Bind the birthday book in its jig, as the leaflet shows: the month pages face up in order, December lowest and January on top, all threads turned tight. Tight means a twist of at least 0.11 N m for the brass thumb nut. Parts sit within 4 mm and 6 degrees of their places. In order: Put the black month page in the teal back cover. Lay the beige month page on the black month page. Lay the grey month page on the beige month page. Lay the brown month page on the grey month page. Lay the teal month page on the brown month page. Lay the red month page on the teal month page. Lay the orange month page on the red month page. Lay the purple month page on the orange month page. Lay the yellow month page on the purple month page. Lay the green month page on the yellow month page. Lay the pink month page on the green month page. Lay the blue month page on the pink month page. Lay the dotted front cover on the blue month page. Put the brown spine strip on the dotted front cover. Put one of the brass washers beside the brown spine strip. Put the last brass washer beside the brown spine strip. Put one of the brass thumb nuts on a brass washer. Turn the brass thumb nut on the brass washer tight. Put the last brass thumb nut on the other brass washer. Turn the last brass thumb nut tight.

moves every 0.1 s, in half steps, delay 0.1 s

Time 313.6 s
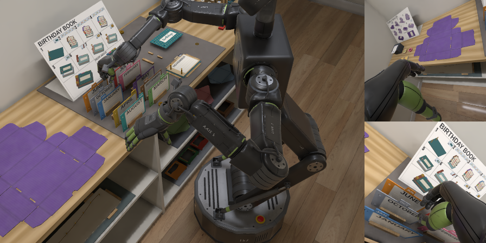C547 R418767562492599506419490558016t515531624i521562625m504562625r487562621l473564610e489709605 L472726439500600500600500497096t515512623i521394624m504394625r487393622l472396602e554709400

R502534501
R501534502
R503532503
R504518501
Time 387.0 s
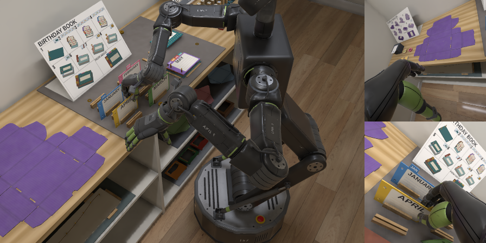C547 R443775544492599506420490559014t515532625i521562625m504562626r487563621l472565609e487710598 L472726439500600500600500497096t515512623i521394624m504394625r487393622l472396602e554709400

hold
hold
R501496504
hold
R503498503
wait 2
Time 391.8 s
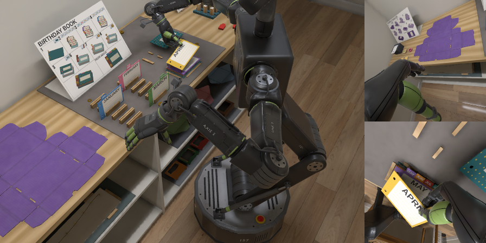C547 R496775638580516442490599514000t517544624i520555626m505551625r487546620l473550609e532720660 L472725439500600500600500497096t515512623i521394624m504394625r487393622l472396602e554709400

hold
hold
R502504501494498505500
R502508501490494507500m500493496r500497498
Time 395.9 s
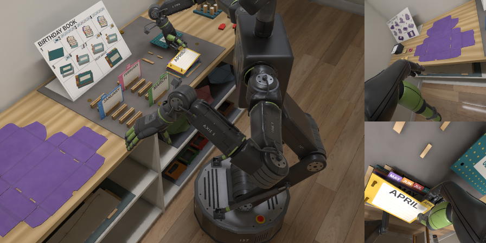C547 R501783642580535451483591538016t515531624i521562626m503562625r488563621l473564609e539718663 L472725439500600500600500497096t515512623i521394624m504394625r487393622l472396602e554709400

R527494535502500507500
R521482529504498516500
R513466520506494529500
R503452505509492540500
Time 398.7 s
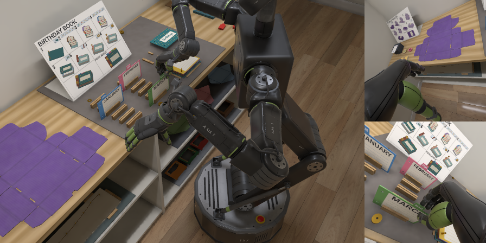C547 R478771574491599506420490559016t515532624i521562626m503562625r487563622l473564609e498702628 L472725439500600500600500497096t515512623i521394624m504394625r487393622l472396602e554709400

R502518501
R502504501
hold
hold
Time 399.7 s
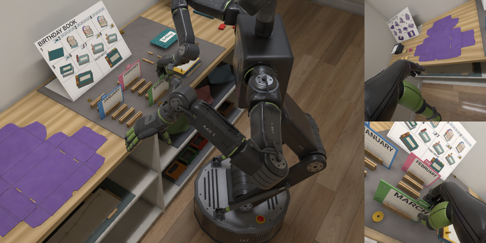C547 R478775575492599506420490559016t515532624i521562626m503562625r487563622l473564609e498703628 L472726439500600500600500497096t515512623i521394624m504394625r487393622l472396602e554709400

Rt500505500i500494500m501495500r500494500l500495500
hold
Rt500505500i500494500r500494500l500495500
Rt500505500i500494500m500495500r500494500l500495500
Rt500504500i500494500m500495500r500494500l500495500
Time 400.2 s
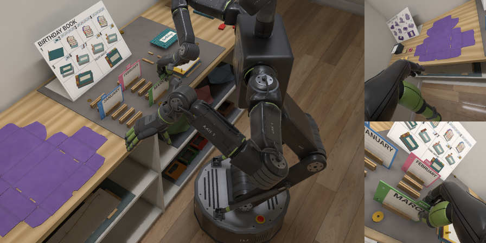C547 R478775575492599506420490559004t516537624i521556626m504557625r487556622l472559609e498703628 L472726439500600500600500497096t515512623i521394624m504394625r487393622l472396602e554709400

Rt499504500l500495500
Rt499505500i500498499m500495500r500499499l500496500
Rt501512495i499491496m500498498r501496498l500494500
R504490501t503525488i499485493m500495496r501494498e500488494
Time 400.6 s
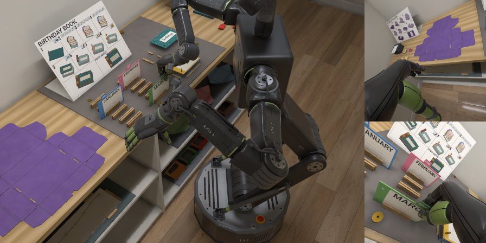C547 R478775575492599506420490559000t515540625i521553626m504553626r487554622l472553609e498703628 L472726439500600500600500497096t515512623i521394624m504394625r487393622l472396602e554709400

R504472501t505533481i498479490m500492494r501494497e502462492
R503450505500492500500t504532483r501494497e515446506
R505436510497480497500m501492496r501493497
R511442534490480485500r501495498
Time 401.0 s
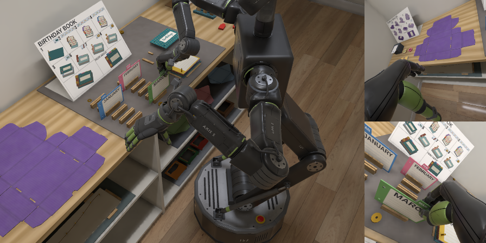C547 R479766575492600505415491553000t516542624i522553626m504552624r488551621l472549609e502694632 L472726439500600500600500497096t515512623i521394624m504394625r487393622l472396602e554709400

R516460567482488470500i497479490m501493497r500497499
R520476587474496459500i497478490e623522623
R523482592471500456500e624534603
R526484591471502456500e614530575
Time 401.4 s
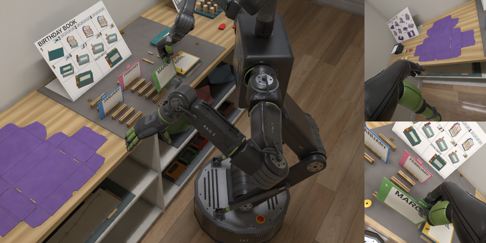C547 R484760591520597487415524547000t516542624i522553626m504552624r487551621l472549609e526696655 L472725440500600500600500497096t515512623i521394624m504394625r487393622l472396602e554709400

R524482588473502457500
R524488588473502457500
R523494586473502457500
R524504584474502455500
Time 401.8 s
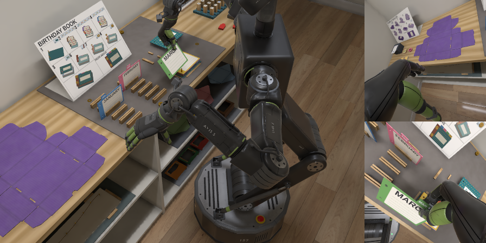C547 R489756609549581467430558540000t516542624i522553626m504552624r487551621l472549609e543702664 L472725439500600500600500497096t515512623i521394624m504394625r487393622l472396602e554709400

R521516579474502455500
R518532574473502457500
R515546569473502457500
R512556566473502457500
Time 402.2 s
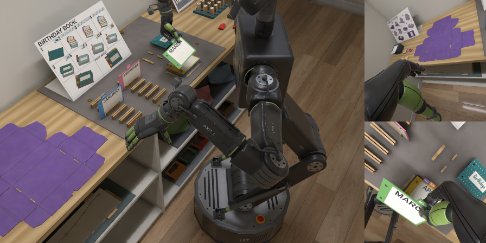C547 R494762625570552452455585526000t516542624i522553626m504552624r487551621l472549609e544706665 L472725439500600500600500497096t515512623i521394624m504394625r487393622l472396602e554709400

R509566561473502457500e445516482
R509564555476502460500
R508550544482502470500
R507532527489500482500
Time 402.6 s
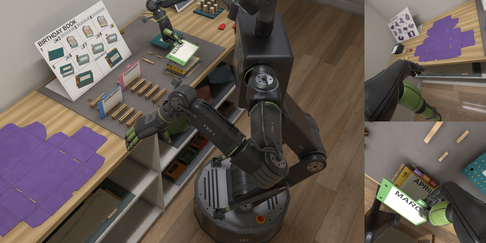C547 R496774637580520444482598510000t516542624i522553626m504552624r487551621l472549609e532711660 L471726439500600500600500497096t515512623i521394624m504394625r487393622l472396602e554709400

R504512509496500493500
Ri497477489
R502498499
hold
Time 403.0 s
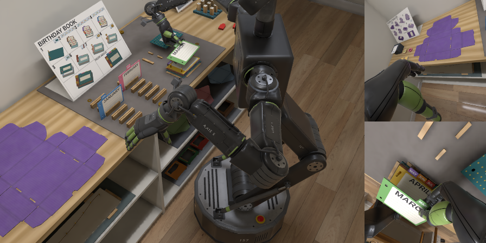C547 R496775638581516443486599508000t516542624i522553626m504552624r487551621l472549609e530713659 L472725439500600500600500497096t515512623i521394624m504394625r487393622l472396602e554709400

hold
hold
R500498500
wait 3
R502508499504502495500
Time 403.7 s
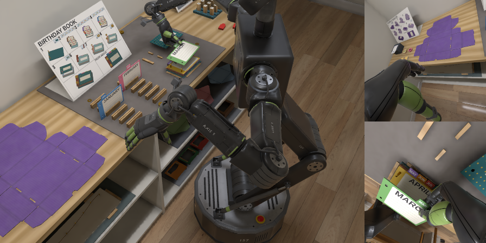C547 R496775638581516443486599508000t516542624i521553626m504552624r487551621l472549609e530713659 L472726439500600500600500497096t515512623i521394624m504394625r487393622l472396602e554709400

R504518499508504488500
R504520501510506486500
R502518501510506488500
R502510501
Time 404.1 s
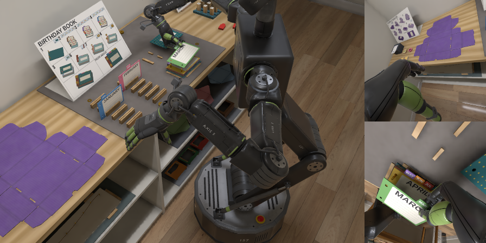C547 R496779638580513442494599514000t516542624i521553626m504552624r487551621l472549609e526715657 L472726439500600500600500497096t515512623i521394624m504394625r487393622l472396602e554709400

hold
hold
hold
hold
R502500501501502498500
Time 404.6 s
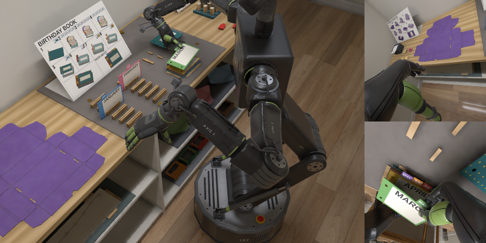C547 R496780638580513441496599515000t516542624i521553626m504552624r487551621l472549609e526715657 L472725439500600500600500497096t515512623i521394624m504394625r487393622l472396602e554709400

R502502501
R502504499t502531483i497476488m500494497
R502506499
R502506501502500501500
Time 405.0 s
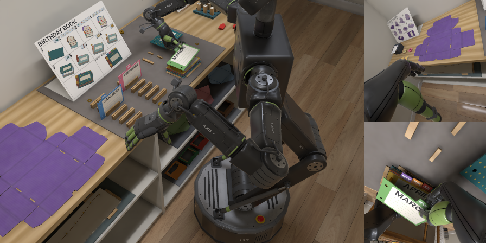C547 R496781638579512440497599515000t516542624i522553626m504552624r487551621l472549609e526716657 L472726439500600500600500497096t515512623i521394624m504394625r487393622l472396602e554709400

R502504501504500499500
R504502499507500496500
R504500499510500493500
R502500499511500491500
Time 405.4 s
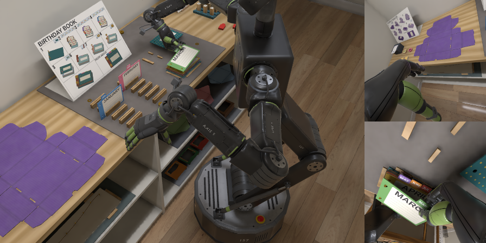C547 R497782638580513441500598521000t516542624i522552626m503552624r487552622l472549609e525716656 L472726439500600500600500497096t515512623i521394624m504394625r487393622l472396602e554709400

R501500498510500493500
R501500498507500496500
hold
hold
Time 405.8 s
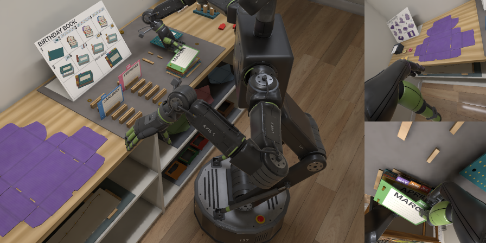C547 R496783637580513442503597526000t515541624i522552626m503552625r487552622l472549609e523716656 L472726439500600500600500497096t515512623i521394624m504394625r487393622l472396602e554709400

hold
hold
R504498501
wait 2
R504496501511500497500t502524489i498482492m501495498r501497499
R504494501520500495500t500508497i499494498m500498499r500499500
R504494501522500502500t500499500i500501500m500501500r500501500l500501500
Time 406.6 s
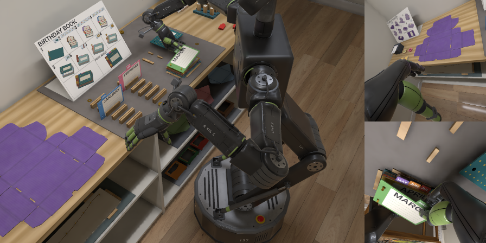C547 R496782637580515442504595531000t515541624i520552626m504553625r487553622l472549609e524714656 L472726439500600500600500497096t515512623i521394624m504394625r487393622l472396602e554709400

R505492504520500510500t500497500i501505501m500503500r500503500l500504500
R515492513514500515500t500496500i501506500m500505500r500503499l499505500
R523494521513500514500t500492500i500513500m500509500r500508499l499514501e542480521
R524496524511500514500t500492500i500509500m500506500r500508499l500509500e538486519
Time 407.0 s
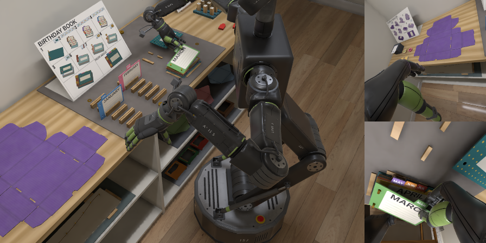C547 R498782639579528445498590543005t515537624i521556626m503557625r487556622l472553609e531710660 L472726439500600500600500497096t515512623i521394624m504394625r487393622l472396602e554709400

R524496526507500510500t500496500i500504499r501506500l501507500e539492517
R527498531505500506500r501502500l501504499e537498515
R527494535503500505500e537500515
R522480531506500514500r500499500e553494518
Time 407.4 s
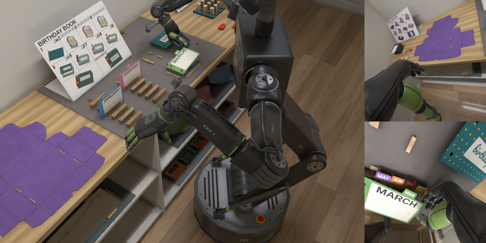C547 R503782646576536446492588547016t515531624i521562625m503562625r488563622l472563609e539709663 L472726439500600500600500497096t515512623i521394624m504394625r487393622l472396602e554709400

R512464522513498527500
R496450505519496537500
R481442486521494542500
R453442455521492542500
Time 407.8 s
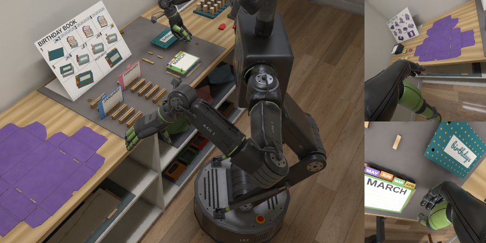C547 R504774649567557453472578556015t515531624i521562625m503562625r488562622l472565609e554708667 L472725440500600500600500497096t515512623i521394624m504394625r487393622l472396602e554709400

R427444429519492537500
R414446417518490532500
R411450414518490530500
R412452414518490532500e425454472
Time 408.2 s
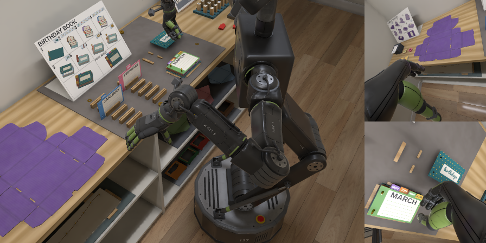C547 R488764635551580467449559563015t515531624i521562625m503562625r488562622l472565609e544703665 L472725439500600500600500497096t515512623i521394624m504394625r487393622l472396602e554709400

R414454415518490532500e423454465
R414464415519490537500e426462462
R412480414520488539500
R412502422523488542500
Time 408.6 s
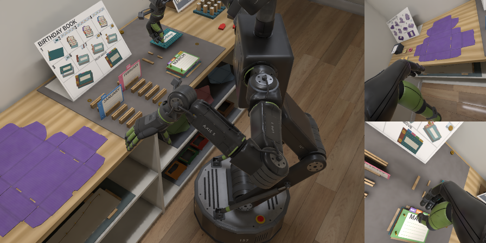C547 R467756616530594483432534565015t515531624i521562625m503562625r488562622l472565609e527694656 L472725439500600500600500497096t515512623i521394624m504394625r487393622l472396602e554709400

R416522430525488545500
R421534435525486545500
R429536442521488542500
R458524465513492527500
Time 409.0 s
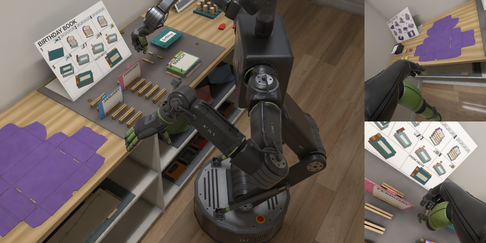C547 R448761601500600502420498560015t515532624i521562625m503562625r488562622l472565609e511695644 L471726439500600500600500497096t515512623i521394624m504394625r487393622l472396602e554709400

hold
R501500504
hold
R501502504
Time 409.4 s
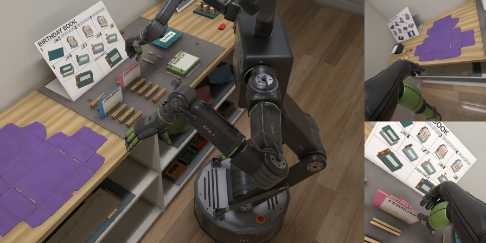C547 R444763598492599506419490558015t515532624i521562625m503562625r488562622l472565609e510695642 L472726439500600500600500497096t515512623i521394624m504394625r487393622l472396602e554709400

R501514502
R502526501
R502532501
R504534501
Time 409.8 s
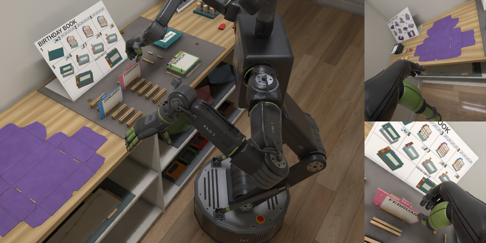C547 R444767598492599506419490558015t515532624i521562625m503562625r488562622l472565609e509698642 L472726439500600500600500497096t515512623i521394624m504394625r487393622l472396602e554709400

R503534503
R501532502e490510491
R502518501
hold
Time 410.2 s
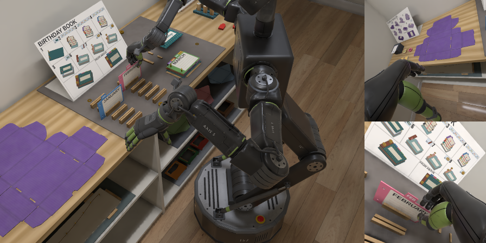C547 R444775598492599506419490558015t515532624i521562625m503562625r488562622l472565609e507700641 L472725439500600500600500497096t515512623i521394624m504394625r487393622l472396602e554708400

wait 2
R501498502
hold
R501498504
hold
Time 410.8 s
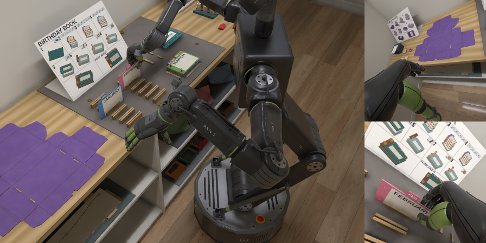C547 R444775599492599506419490558015t515532624i521562625m503562625r488562622l472565609e507700641 L472726439500600500600500497096t515512623i521394624m504394625r487393622l472396602e554708400

R501498502
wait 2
Rt500504500i500496500m501496500r500495500l500495500
hold
Rt500504500i500496500m500496500r500495500
Rt500504500i500495500m500496500r500495500l500495500
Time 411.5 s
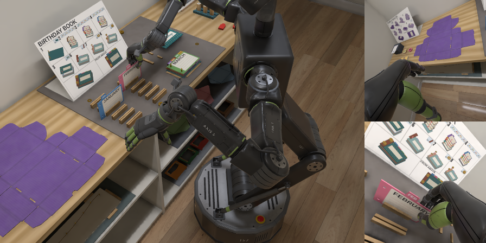C547 R444775599492599506419490558009t515535624i521559625m504558625r488558622l472560609e507700641 L472726439500600500600500497096t515512623i521394624m504394625r487393622l472396602e554708400

Rt500504500m500496500r500495500l500495500
Rt500504500i500495500m500495500r500495500l500495500
Rt500504500i500495500m500495500r500499500l500496500
Rt500504500m499500500
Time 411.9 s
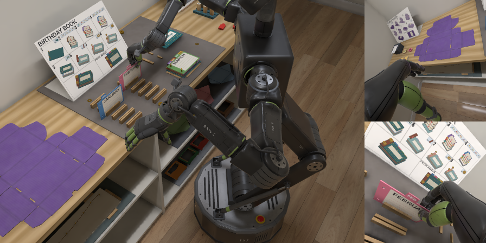C547 R444775599492599506419490558001t515538624i521555625m504555625r487554622l472555609e507700641 L472726439500600500600500497096t515512623i521394624m504394625r487393622l472396602e554708400

Rt500505498i499497499m500498499r500498499l500496500
Rt502518492i499491495m501495497r501496498
R502490501t503529485i498484492m501491495r501494498
R502472501t504531483i498482491m501490495r501494497
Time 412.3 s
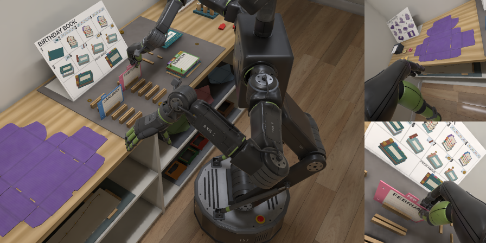C547 R444775599492600506419490558000t516541624i521553625m504554625r487554622l472551609e507700641 L472726439500600500600500497096t515512623i521394624m504394625r487393622l472396602e554708400

R505448506500494500500t504530484
R511434512497480497500
R530434532489480486500
R558446565480490469500r500497499
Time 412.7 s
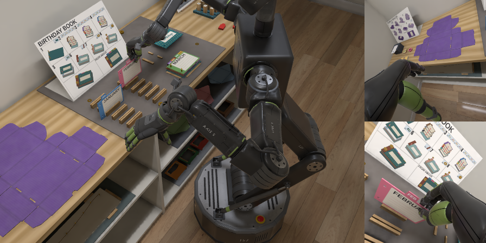C547 R445764600494600504414493551000t517542623i524553625m505553625r488553621l472550609e516695648 L472726439500600500600500497096t515512623i521394624m504394625r487393622l472396602e554708400

R577458585474498459500
R584462589471502456500
R584470585472504454500
R581478580472504452500i495482491r501496498
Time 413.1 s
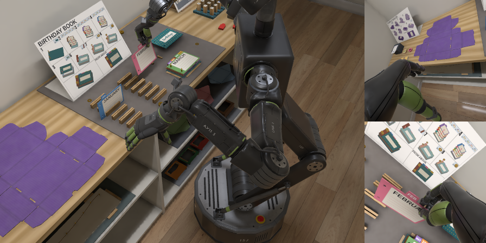C547 R463755617523596485417527548000t517542623i524553625m505553625r487553621l472550609e535696661 L472725439500600500600500497096t515512623i521394624m504394625r487393622l472396602e554708400

R574492569472504452500
R562510558472506452500
R554528545474506453500
R548542535474504455500
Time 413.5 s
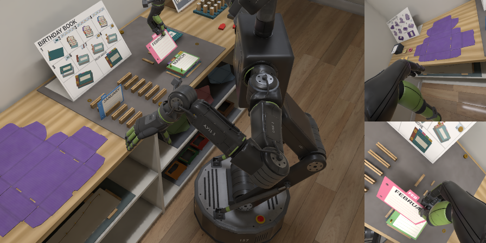C547 R478754630552578465434563541000t517542623i522554625m505552625r488551621l472550609e541701664 L472725439500600500600500497096t515512623i521394624m504394625r487393622l472396602e554708400

R545552525472504454500
R542558521472504454500t502529484i498480490r500499500e467516491
R538562519474504455500e458518486
R538564519475504455500e455526483
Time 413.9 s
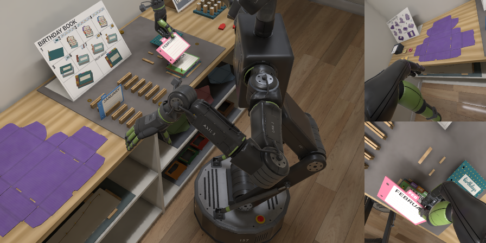C547 R488765635573546450462589526000t516542623i520554625m505552625r488551621l472550609e536704662 L472726439500600500600500497096t515512623i521394624m504394625r487393622l472396602e554709400

R537556515478504460500
R532544511482502470500
R521528508487502480500
hold
